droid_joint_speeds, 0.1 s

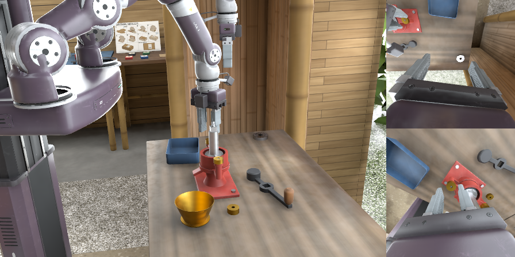R joints -42 62 -9 97 0 31 165, 396 120 152, 0 0 -100, 84 -54 0, 37. L joints 18 25 11 96 0 48 -18, 454 321 318, 0 0 -100, 0 100 0, 94. Torso joints 825. Base. Camera 453 -956 552, -9 93 -35, 100 8 -5

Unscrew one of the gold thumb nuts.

[0.00, 0.08, 0.02, -0.05, 0.00, -0.04, 0.04, 0.61, 0.00, 0.00, 0.00, 0.00, 0.00, 0.00, 0.00, 0.00, -0.001, 0.000, 0.000, 0.00]
